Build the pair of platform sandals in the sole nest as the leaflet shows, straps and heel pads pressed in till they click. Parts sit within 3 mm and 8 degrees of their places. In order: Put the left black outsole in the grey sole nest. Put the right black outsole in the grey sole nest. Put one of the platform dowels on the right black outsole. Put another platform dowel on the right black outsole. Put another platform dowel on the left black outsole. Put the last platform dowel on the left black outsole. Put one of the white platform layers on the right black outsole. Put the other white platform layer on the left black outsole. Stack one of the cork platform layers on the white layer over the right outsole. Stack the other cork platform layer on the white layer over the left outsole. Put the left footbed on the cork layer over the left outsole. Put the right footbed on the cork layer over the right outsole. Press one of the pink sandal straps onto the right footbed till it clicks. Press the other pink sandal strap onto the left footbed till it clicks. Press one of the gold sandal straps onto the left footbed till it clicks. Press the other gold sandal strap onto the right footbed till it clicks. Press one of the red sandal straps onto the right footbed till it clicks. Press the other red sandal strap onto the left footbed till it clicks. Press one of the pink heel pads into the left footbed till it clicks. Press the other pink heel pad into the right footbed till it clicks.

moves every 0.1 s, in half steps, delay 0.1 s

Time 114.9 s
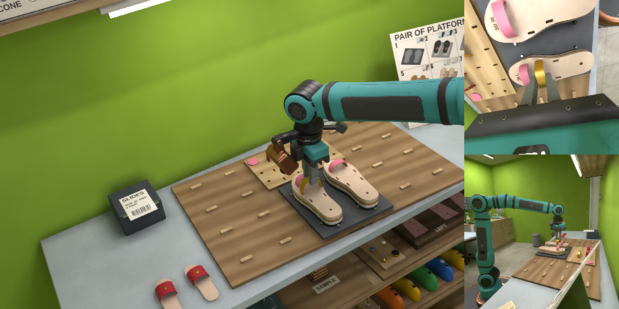C535 R524707503500600500542500409017

R500520500
hold
R503508499
R503498499
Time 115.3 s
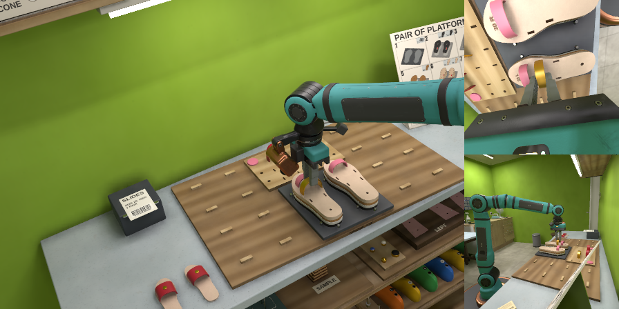C535 R524707503500600500542500409017

R503494499
hold
R503492499
hold
hold
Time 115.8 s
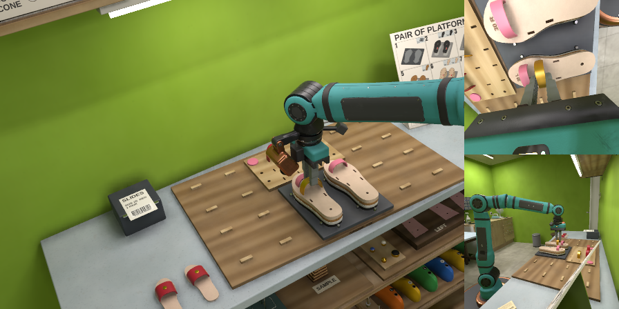C535 R524707503500600500542500409017

hold
hold
R500502500
R500504500
hold
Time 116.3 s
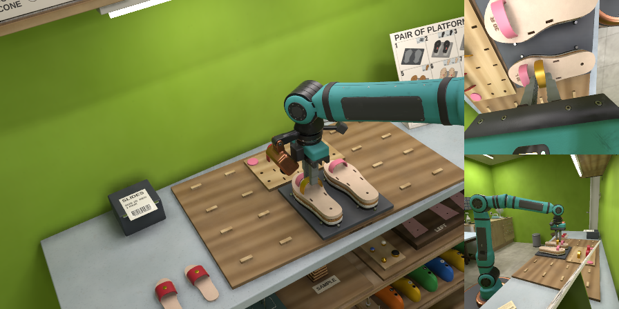C535 R524707503500600500542500409017

R503502499500500500510
R503500499500500500507
hold
hold
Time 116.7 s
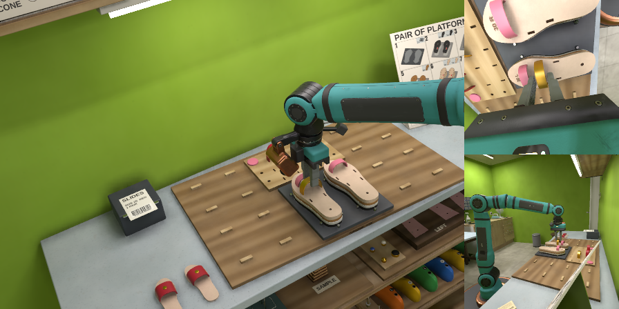C535 R524708503500600500542500409024

R501496498
R501484498
R501472498
R503466499
R503470503
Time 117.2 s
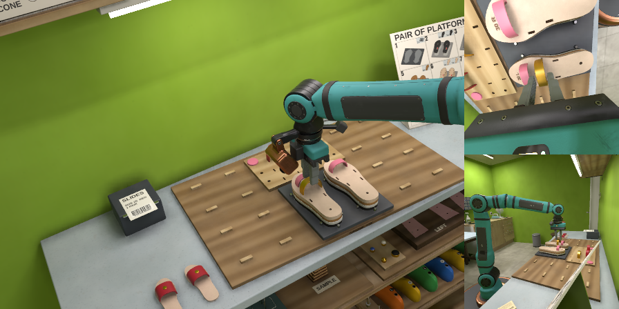C535 R524705503500600500542500409024

R504480520
R506488545500500500510
R509498586
R512508620
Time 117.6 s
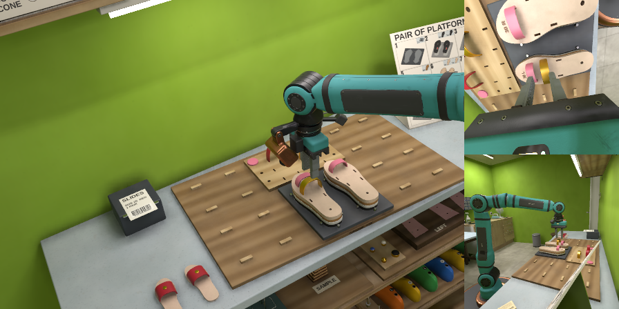C535 R525702507500600500542500409034

R513516643500498500500
R515522653
R516526651
R514530644
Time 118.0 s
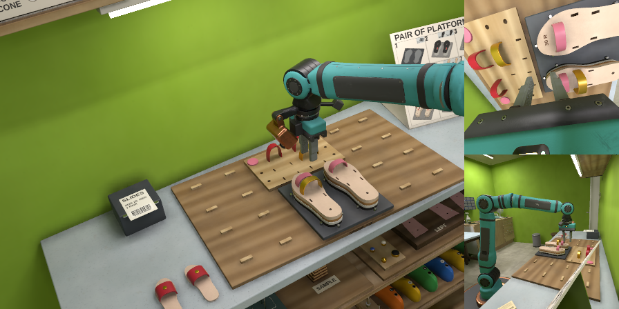C535 R526705530500600499543499410034

R513530623
R511526598
R508520563
R505512536
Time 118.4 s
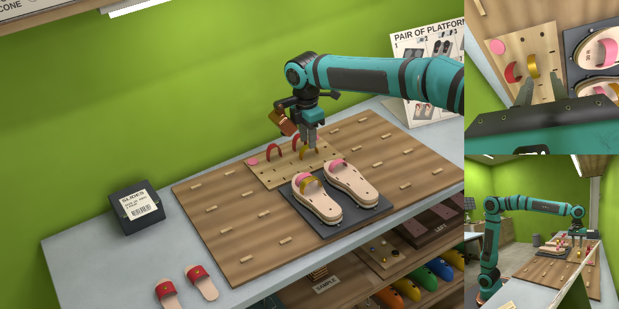C535 R528710549500600499543499410034

R502506514
hold
hold
hold
